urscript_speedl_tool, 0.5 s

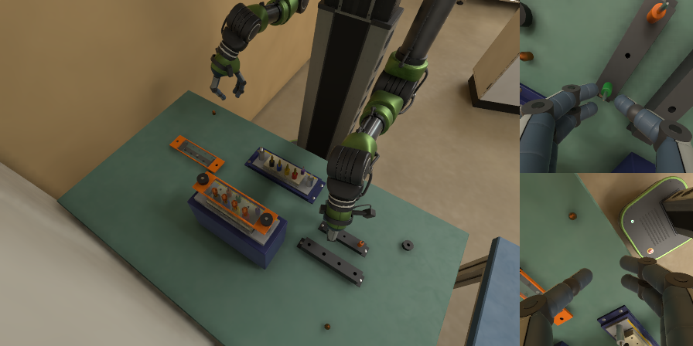R -114 636 716, 0 100 0, 90 0 43, 30, tips 0 -24 146, 12 23 147, -12 23 147. L 181 708 274, 6 99 12, -17 13 -98, 17, tips 0 18 146, 12 -17 147, -12 -16 146. Base. Camera 763, -1 85 53, 100 2 0

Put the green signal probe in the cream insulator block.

speedl(in_tool([0.000, 0.000, 0.000, 0.00, 0.00, 0.00]), a=5) # right
rq_move(194) # right
set_thumb([0.000, 0.000, 0.000]) # right
set_index([0.000, 0.000, 0.000]) # right
set_middle([0.000, 0.000, 0.000]) # right
speedl(in_tool([0.000, 0.001, 0.009, 0.00, 0.01, -0.01]), a=5) # left
rq_move(220) # left
set_thumb([0.000, 0.000, 0.000]) # left
set_index([0.000, 0.000, 0.000]) # left
set_middle([0.000, 0.000, 0.000]) # left
set_base([0.000, 0.000, 0.000])
